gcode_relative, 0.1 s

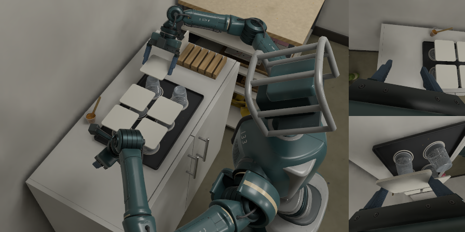R 556 -191 922, -1 64 -77, -100 -1 0, 101. L 469 261 991, 50 -9 -86, -17 -99 0, 76. Base. Camera 26 707 2002, 27 -54 -80, -88 -48 3

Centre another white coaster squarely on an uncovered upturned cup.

T1 G91 G1 X0.2 Y2.9 Z-1.2 A0.0 B0.0 C0.0 S90.8
